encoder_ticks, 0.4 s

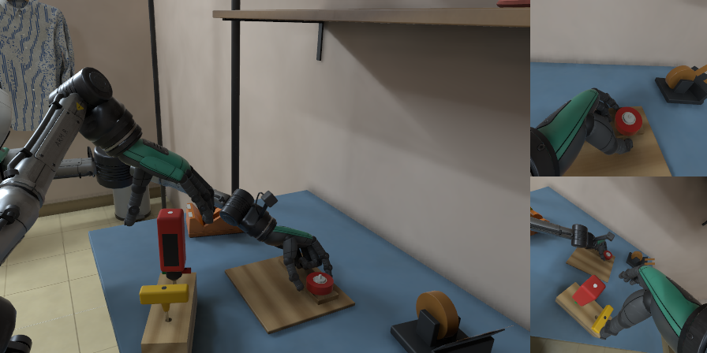R joints 138 51 -78 119 89 -97 67, 480 -129 246, 0 0 -100, 100 0 0, 96, tips 15 -12 123, 21 106 124, 4 106 125, -13 107 122, -28 104 102. L joints 109 13 -100 60 65 -33 97, 775 -70 33, 19 -67 -72, -96 -28 1, 43, tips 15 -7 124, 15 -87 125, 6 -43 74, -10 -41 65, -21 -40 59. Torso joints 111. Camera 440 -741 542, 29 89 -36, 95 -30 3
3615,2633,1156,3397,3056,941,2806,96,15,-12,123,21,106,124,4,106,125,-13,107,122,-28,104,102,3290,2192,910,2729,2782,1670,3156,43,15,-7,124,15,-87,125,6,-43,74,-10,-41,65,-21,-40,59,111

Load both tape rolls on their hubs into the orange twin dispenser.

3615,2632,1156,3397,3056,941,2806,96,15,-12,123,21,106,124,4,106,125,-13,107,122,-28,104,102,3297,2168,916,2700,2806,1650,3125,43,15,-7,124,15,-86,125,6,-43,74,-10,-41,65,-21,-39,60,111
